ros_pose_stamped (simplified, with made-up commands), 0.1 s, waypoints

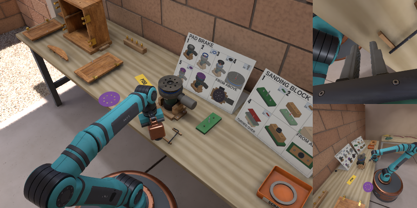R 295 -20 45, -8 -24 -97, 79 -61 8, 18. Base. Camera -327 -559 1084, 54 45 -71, 60 -80 -5
pose: {position: {x: 0.2953, y: -0.0204, z: 0.0454}, orientation: {x: 0.893, y: 0.431, z: -0.091, w: 0.091}}
gripper: {position: 0.0178}
base: {forward: 0.0000, left: 0.0000, turn_left: 0.000}

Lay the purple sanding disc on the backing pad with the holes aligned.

pose: {position: {x: 0.2707, y: 0.0106, z: 0.0466}, orientation: {x: 0.778, y: 0.605, z: -0.138, w: 0.102}}
base: {forward: 0.0001, left: 0.0001, turn_left: 0.000}
